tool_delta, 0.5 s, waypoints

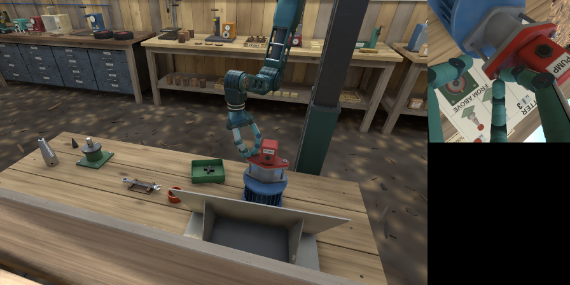R 120 486 656, 31 72 -62, 32 -70 -64, 30, tips 0 -46 153, 9 5 151, -11 6 152. Base. Camera 692, -1 56 83, 100 1 0

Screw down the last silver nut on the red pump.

R499505496500498501499t500501500i498499500m499501500 B500500500
